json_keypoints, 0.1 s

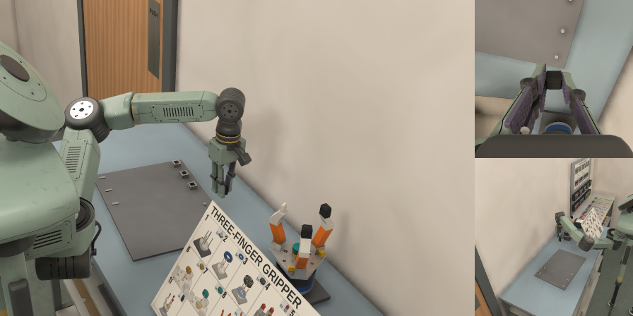R 686 103 157, 0 1 -100, 99 11 0, 21. Base. Camera -15 -936 1014, 49 70 -52, 84 -53 9
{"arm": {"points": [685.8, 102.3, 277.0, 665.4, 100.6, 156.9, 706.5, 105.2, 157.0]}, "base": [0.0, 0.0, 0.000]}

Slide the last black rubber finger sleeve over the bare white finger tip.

{"arm": {"points": [692.3, 47.1, 315.6, 677.1, 43.6, 195.6, 707.2, 49.9, 195.5]}, "base": [0.0, 0.1, 0.000]}
